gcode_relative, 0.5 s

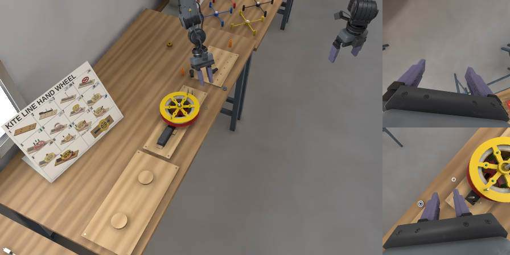R 223 -497 904, 53 4 -85, 9 -100 1, 34. L 463 -19 1118, 0 0 -100, 0 100 0, 94. Base. Camera 1260 -938 2097, -55 20 -81, 34 94 0

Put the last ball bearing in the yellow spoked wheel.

T1 G91 G1 X-10.7 Y76.1 Z-32.8 A-3.2 B23.1 C23.0 S33.7
